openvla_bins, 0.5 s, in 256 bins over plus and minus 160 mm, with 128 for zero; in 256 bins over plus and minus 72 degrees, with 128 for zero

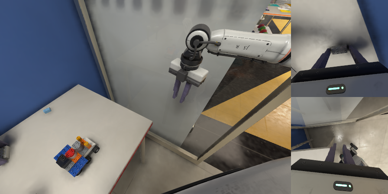R 153 3 522, -1 68 73, 70 52 -48, 28. L -643 252 507, 0 68 74, -61 -58 54, 80. Base. Head -15 47. Camera 562, 0 -68 -73

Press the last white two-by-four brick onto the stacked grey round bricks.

128 128 128 128 128 128 55 128 122 122 128 128 128 105 128 128 128 128 128
